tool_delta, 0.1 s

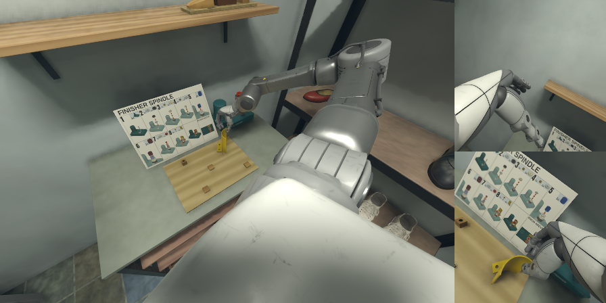R -15 545 599, -7 100 -7, -71 0 71, 24, tips 15 30 134, 25 71 135, 7 71 135, -11 43 71. L -424 114 110, 8 43 90, 95 23 -20, 104, tips 9 10 133, 25 -112 135, 6 -113 135, -11 -113 131. Base. Head -53 50. Camera 675, 0 77 63, 100 0 0

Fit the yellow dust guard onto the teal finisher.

R501500504500500500501t500500500i500499500m500500500r500500500 L500500500 B500500500
